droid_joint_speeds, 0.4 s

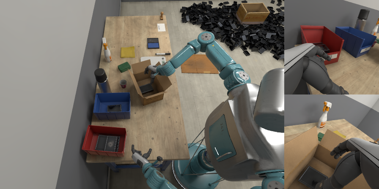R joints 107 76 -115 115 -134 80 -57, 473 -460 176, 27 8 -96, 33 -94 2, 80, tips 15 -1 124, 21 94 125, 4 94 125. L joints 46 24 -53 81 -107 38 -150, 537 0 94, -18 -74 -65, -97 25 -2, 62, tips 16 6 124, 15 -100 125, 6 -43 74. Torso joints 409. Camera 535 253 1103, -1 -53 -85, -100 3 -1

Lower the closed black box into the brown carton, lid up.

[0.35, 0.08, 0.09, 0.14, 0.25, 0.30, -0.21, 0.17, 0.000, 0.000, 0.000, 0.000, 0.000, 0.000, 0.000, 0.000, 0.000, 0.01, 0.01, 0.00, 0.02, -0.01, 0.01, 0.02, 0.35, 0.000, 0.000, 0.000, 0.000, 0.000, 0.000, 0.000, 0.000, 0.000, -0.005]
